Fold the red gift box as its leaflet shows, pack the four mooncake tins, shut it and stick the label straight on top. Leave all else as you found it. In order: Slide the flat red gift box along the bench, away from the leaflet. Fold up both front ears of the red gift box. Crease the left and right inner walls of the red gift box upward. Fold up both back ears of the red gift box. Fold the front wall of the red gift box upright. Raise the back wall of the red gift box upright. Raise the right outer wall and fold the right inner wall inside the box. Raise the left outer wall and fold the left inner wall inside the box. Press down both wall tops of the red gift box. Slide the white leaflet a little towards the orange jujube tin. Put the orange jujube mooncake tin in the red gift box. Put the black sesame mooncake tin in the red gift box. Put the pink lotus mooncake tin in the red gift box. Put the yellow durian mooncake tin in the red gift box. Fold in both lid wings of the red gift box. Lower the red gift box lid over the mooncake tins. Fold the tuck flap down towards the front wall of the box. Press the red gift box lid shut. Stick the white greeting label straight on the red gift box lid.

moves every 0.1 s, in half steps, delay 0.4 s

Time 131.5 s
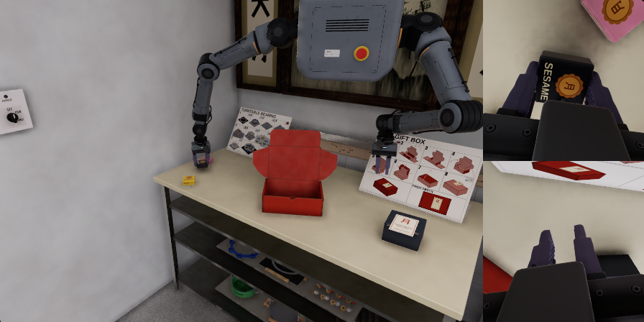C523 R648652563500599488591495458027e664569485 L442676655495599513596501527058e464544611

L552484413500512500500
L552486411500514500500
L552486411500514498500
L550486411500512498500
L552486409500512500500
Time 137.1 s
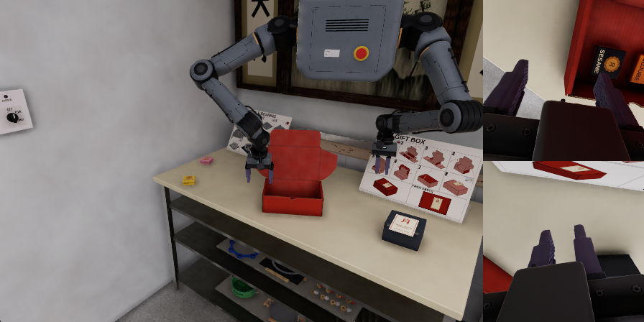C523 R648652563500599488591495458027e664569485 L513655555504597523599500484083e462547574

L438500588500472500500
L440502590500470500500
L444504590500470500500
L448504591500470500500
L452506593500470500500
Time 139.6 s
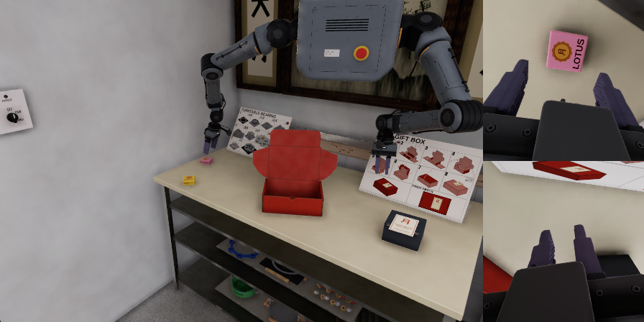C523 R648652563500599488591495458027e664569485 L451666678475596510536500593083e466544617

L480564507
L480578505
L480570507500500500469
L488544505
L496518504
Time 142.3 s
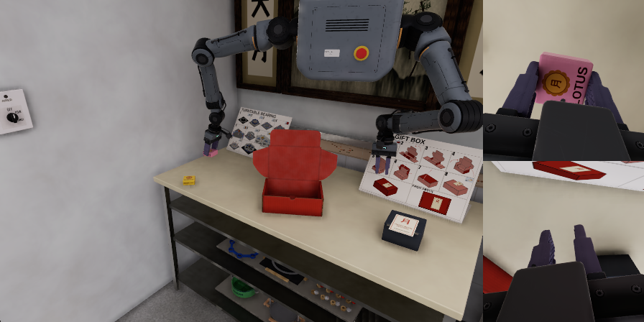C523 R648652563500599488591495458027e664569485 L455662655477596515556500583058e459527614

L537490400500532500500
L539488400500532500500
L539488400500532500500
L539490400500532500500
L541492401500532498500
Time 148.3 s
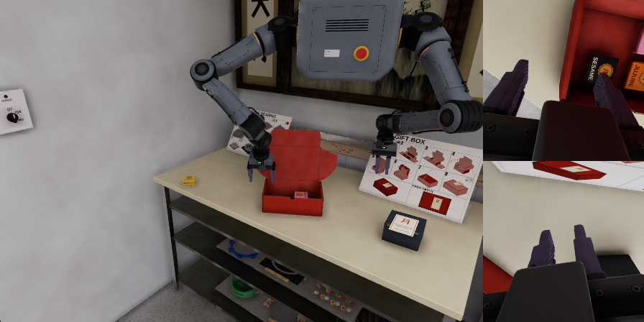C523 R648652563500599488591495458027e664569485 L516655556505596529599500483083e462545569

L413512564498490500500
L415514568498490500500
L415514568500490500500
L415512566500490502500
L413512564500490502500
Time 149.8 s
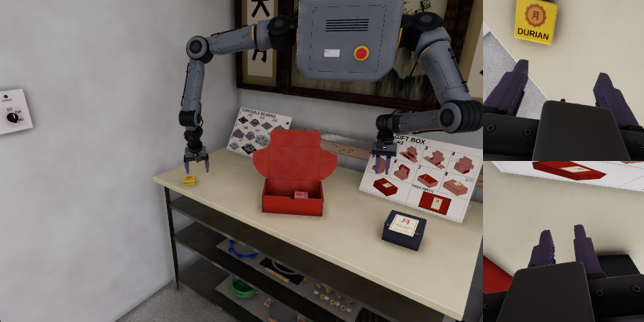C523 R648652563500599488591495458027e664569485 L441664604498596528600499509083e456526604

hold
hold
hold
L499532508500504500500
L499564518500508500500
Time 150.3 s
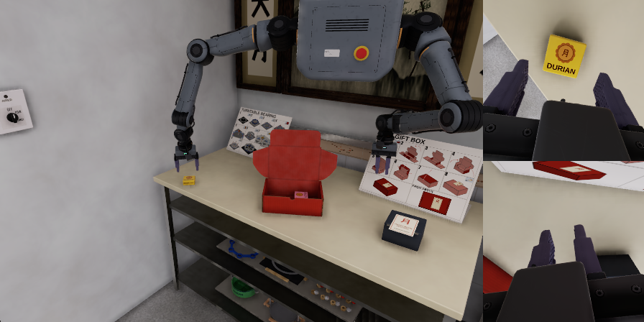C523 R648652563500599488591495458027e664569485 L430666612496596527599500514083e457528603

L503576520500510500500
L501570520500510500469
L499546514500506500500
L500518506
hold
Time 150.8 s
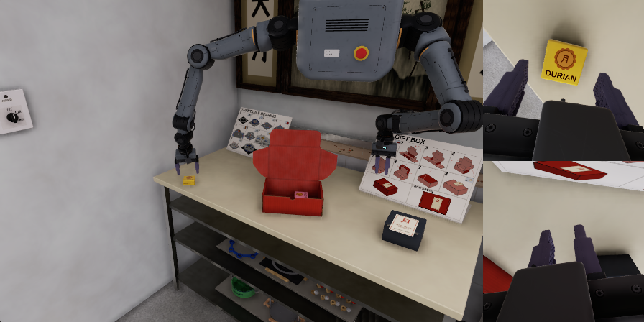C523 R648652563500599488591495458027e664569485 L430673614497596528599500511083e458535600

hold
L500500500
hold
hold
L500500500500500500493
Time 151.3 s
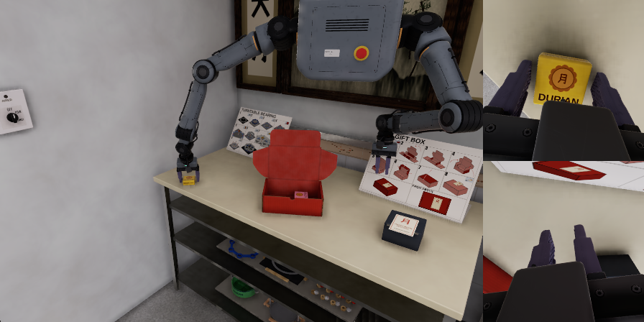C523 R648652563500599488591495458027e664569485 L430683617499596528600500506069e461546596

L500500500500500500504
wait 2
L502474498500500500505
L506444494
L515424487
L530420474500502500500
L551438457500504500500
L566462446500506500500
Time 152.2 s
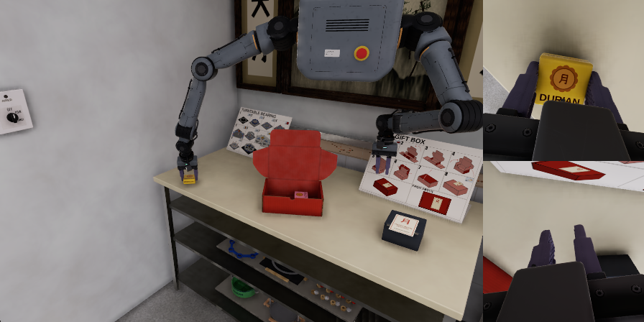C523 R649652563500599488591495458027e664569485 L431679616498596528600500506058e460543597

L576480437500506498500
L579488433500508498500
L579490433500508500500
L581490431500508500500
L583490431500508500500
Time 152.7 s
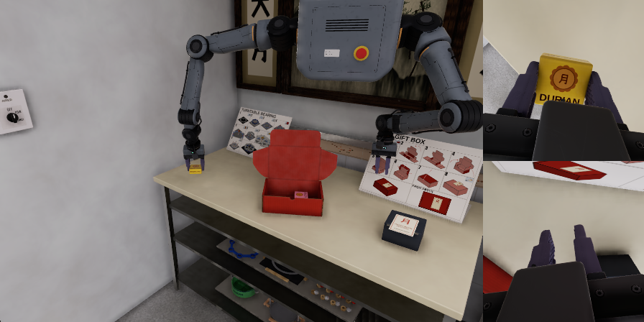C523 R648652563500599488591495458027e664569485 L443663606499596527600501503058e456524605

L583490431500508498500
L581488433500506498500
L581488433500506500500
L581490431500508500500
L581490431500508500500
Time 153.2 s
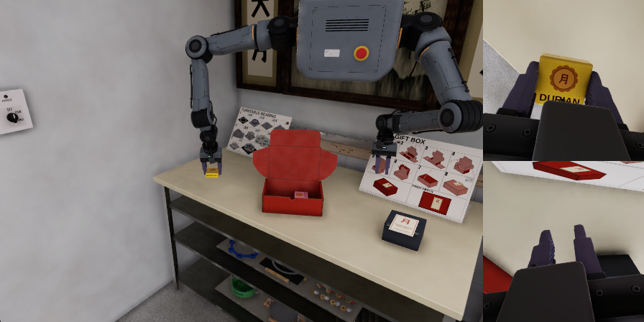C523 R648652563500599488591495458027e664569485 L466660587501596527600500495058e456526602

L581490433500508500500
L581490435500508500500e512538445
L582490441500506500500e516540445
L587490454500504498500
L592492472500504498500
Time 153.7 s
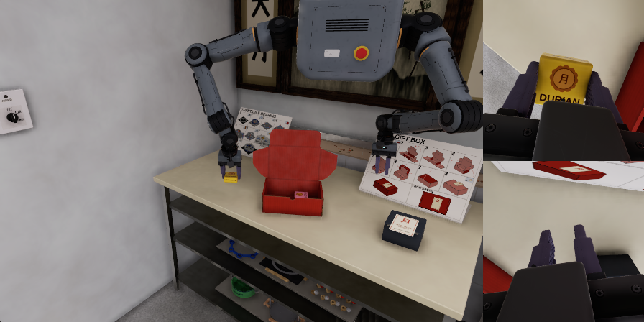C523 R648652563500599488591495458027e664569485 L488657569503596527599500489058e456533590

L597496491
L602498507
L603498513
L605498515
L597498513
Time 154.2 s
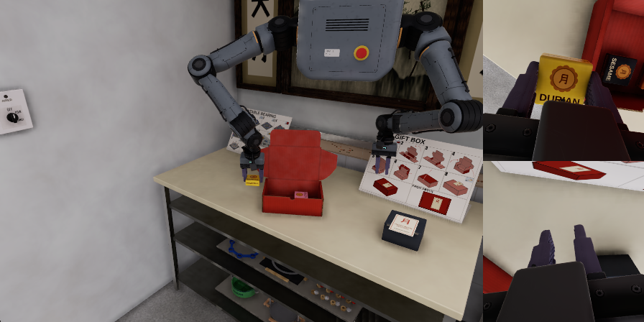C523 R648652563500599488591495458027e664569485 L512654556505596527599500483058e460543575

L560500508
L520500503
hold
hold
hold
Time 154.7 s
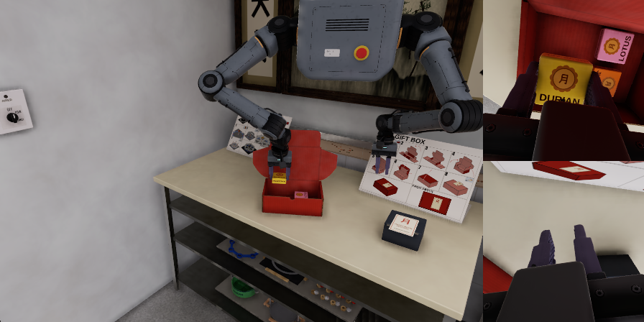C523 R648652563500599488591495458027e664569485 L540654560505596527599500484058e471556561

hold
L501528512
L502556524e513528519
L506566530e514532523
L506566528e517528519
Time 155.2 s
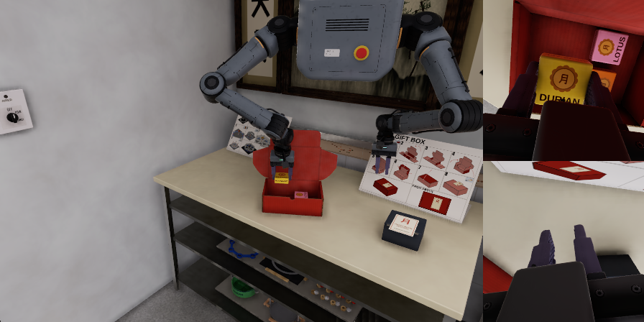C523 R648652563500599488591495458027e664569485 L540654560505596527599500484058e472557560

L506566528e517526517
L504564526e519526513
L503560516e520524507
L500552506500500500514e520520501
L500530500e512512501
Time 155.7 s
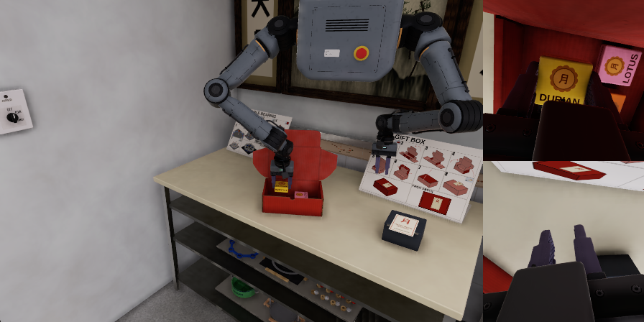C523 R648652563500599488591495458027e664569485 L541670566505596527599500484058e475563564

hold
hold
hold
hold
L497460482
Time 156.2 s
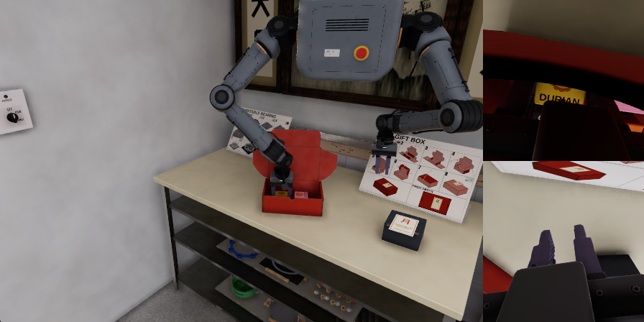C523 R648652563500599488591495458027e664569485 L542682570505596527599500484068e480569565

L494420466
L489408455498502502500
L491414461498504502500
L490426465494508502500
L486438469488514503500
L484450473483520507500
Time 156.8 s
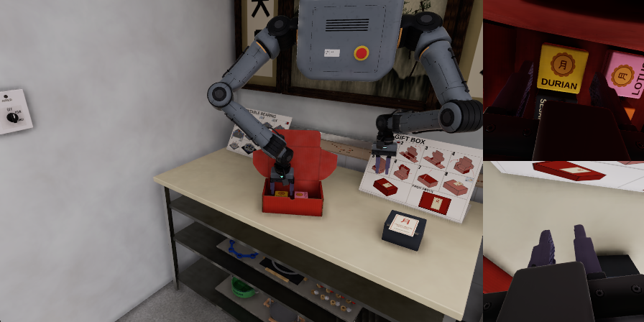C523 R648652563500599488591495458027e664569485 L541674566505596527599500484072e477565564

L484458475482522507500
L484462473478524506500
L484464477480524507500
L491478487488514503500
hold
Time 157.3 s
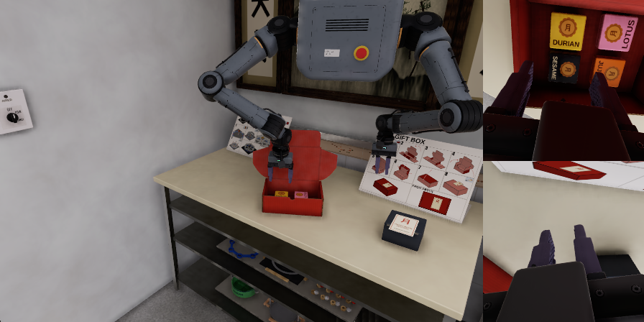C523 R648652563500599488591495458027e664569485 L538655557504598517596501473072e470556564

hold
L500500500500500500500
hold
R500492500e500492500 L500492500e502498504
R500478500e500478500 L500478500e502482504
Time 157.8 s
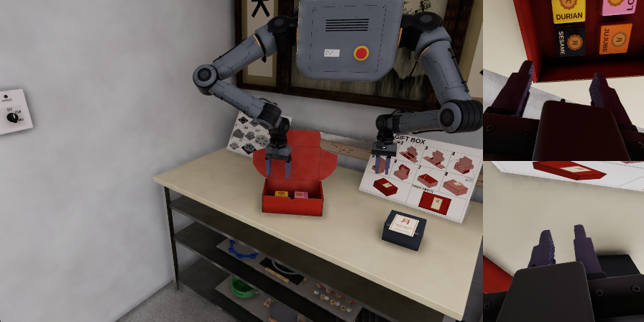C523 R648652563500599488591495458027e664569485 L535648552502600503591500459072e465551569

R500462500e500464500 L500462500e500466502
R500452500e496458498 L500452500e500458498
R500454500e496458498 L500454500e500458498
R500456500e500458500 L500456500e500460498
R500458500e500458500 L500458500e500460498
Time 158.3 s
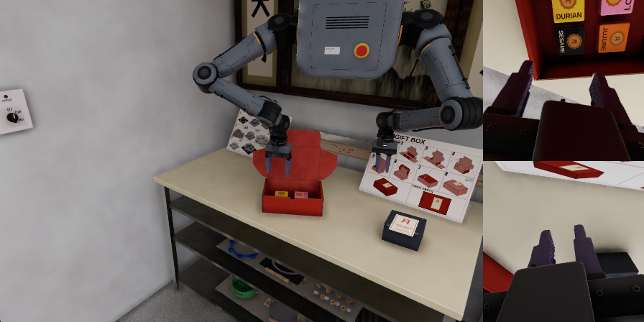C523 R648650563500599488591495458027e664566485 L535645552502600503591500459072e465549570

R500460500e500460500 L500460500e500460500
R500462500e500460500 L500462500e500462500
R500462500e500460500 L500462500e500462500
R500466500e502462502 L500466500e502462500
R500476500e506466504 L500476500e502466502
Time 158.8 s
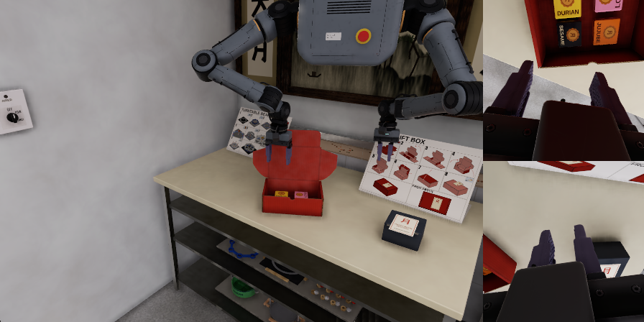C523 R648636563500599488591495458027e663555485 L535631552502600503591500459072e465538569

R500490500 Le502482502
L500498500
hold
R500498500
hold
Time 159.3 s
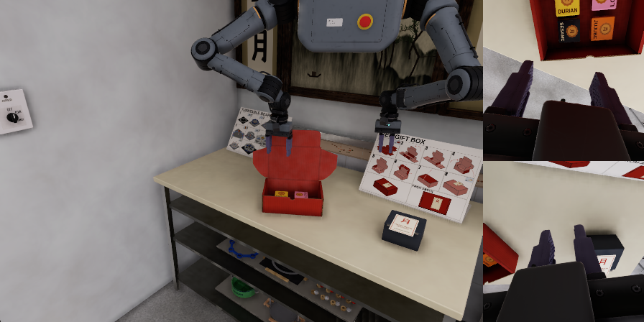C523 R648627563500599488591495458027e664544485 L535623552502600503591500459072e465527569

B499500500
B495501502
B487502505
B477504508
B468505511
B460506514
